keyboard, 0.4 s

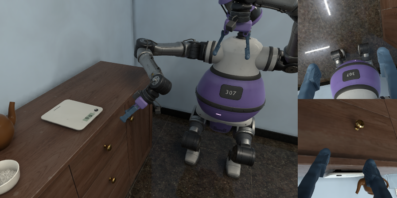R -97 516 710, -70 71 -3, -18 -22 -96, 60. L 313 243 729, 0 100 0, -93 0 37, 100. Camera 753, 0 52 85, 100 0 0

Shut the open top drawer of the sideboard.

R> d3 r6 s1
